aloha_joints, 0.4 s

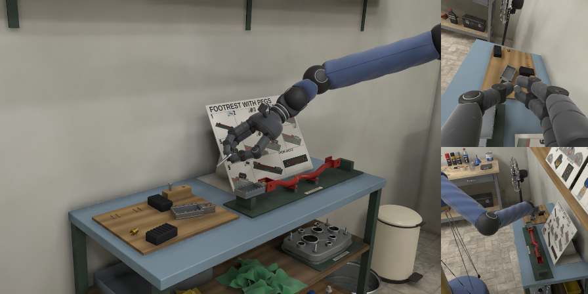R joints 44 63 -69 103 -25 6 129, 773 -241 990, 43 71 -56, 90 -35 24, 1, tips 0 -13 176, 15 12 178, -15 11 177. Torso joints 924. Camera 231 864 1370, 45 -85 -28, -88 -48 3
[0.759, 1.092, -1.198, 1.801, -0.436, 0.097, 2.245, 0.01, 0.000, -0.013, 0.176, 0.015, 0.012, 0.178, -0.015, 0.011, 0.177, 0.924]

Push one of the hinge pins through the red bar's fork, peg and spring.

[0.468, 1.151, -1.136, 1.897, 0.040, 0.076, 2.285, 0.00, 0.000, -0.011, 0.175, 0.015, 0.010, 0.177, -0.015, 0.010, 0.177, 0.924]
